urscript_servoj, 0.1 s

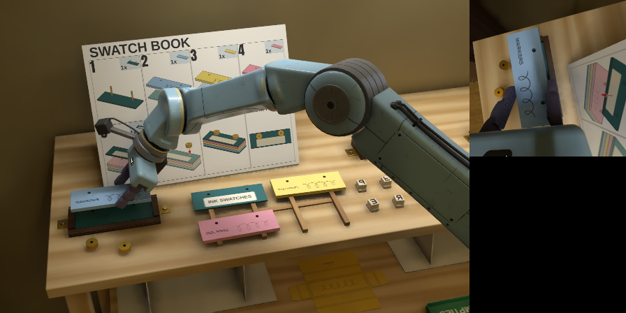R joints -35 61 15 59 17 42 99, 571 565 65, 2 64 -77, 100 -1 2, 51. Torso joints 425. Base. Camera -271 527 763, 77 -17 -62, -22 -98 0
servoj([-0.6038, 1.0732, 0.2598, 1.0347, 0.2960, 0.7302, 1.7260])
rq_move(75)
set_torso([0.425])
set_base([0.000, 0.000, 0.0000])

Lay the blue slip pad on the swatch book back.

servoj([-0.6033, 1.0751, 0.2607, 1.0345, 0.2970, 0.7286, 1.7250])
rq_move(113)
